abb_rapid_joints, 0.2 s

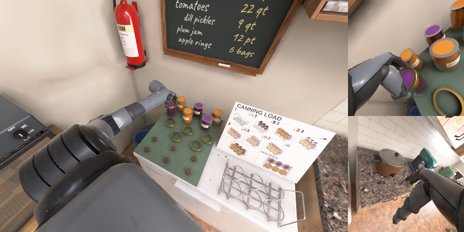R joints 75 134 -76 115 -90 57 -140, 427 -501 443, 2 -1 -100, 82 -57 2, 96, tips 17 -13 122, 29 106 123, 6 107 125, -18 107 121. L joints 13 48 -13 76 44 -48 9, 604 501 107, 0 2 -100, -100 -9 0, 64, tips 17 -8 123, 27 -88 124, 6 -88 124, -14 -43 56. Torso joints 837. Base. Camera 107 49 740, 51 43 -75, 65 -76 0
T_ROB_R: MoveAbsJ [75.1,134.3,-76.1,114.9,-90.1,57.0,-139.7], vmax, fine, tool0;
T_ROB_R: g_MoveTo 96.0;
T_ROB_R: Set_thumb [16.8,-12.7,121.9];
T_ROB_R: Set_index [29.1,106.0,123.5];
T_ROB_R: Set_middle [5.6,107.0,124.6];
T_ROB_R: Set_ring [-18.0,106.8,121.1];
T_ROB_L: MoveAbsJ [13.5,48.5,-12.8,75.8,44.0,-47.5,9.2], vmax, fine, tool0;
T_ROB_L: g_MoveTo 64.2;
T_ROB_L: Set_thumb [17.0,-7.5,123.2];
T_ROB_L: Set_index [27.3,-88.1,124.3];
T_ROB_L: Set_middle [5.6,-88.4,124.0];
T_ROB_L: Set_ring [-13.6,-43.1,56.0];
Set_torso [837.4];
Set_base [0.0,0.0,0.0];

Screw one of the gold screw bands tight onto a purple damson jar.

T_ROB_R: MoveAbsJ [75.0,133.5,-75.6,114.7,-90.5,57.6,-139.1], vmax, fine, tool0;
T_ROB_L: MoveAbsJ [20.1,51.6,-15.0,65.0,71.6,-50.1,-29.0], vmax, fine, tool0;
T_ROB_L: g_MoveTo 49.3;
T_ROB_L: Set_thumb [19.7,-42.8,117.4];
T_ROB_L: Set_index [26.4,-70.6,123.5];
T_ROB_L: Set_middle [5.6,-70.3,121.4];
T_ROB_L: Set_ring [-13.6,-43.2,56.0];
Set_base [0.0,0.1,0.0];
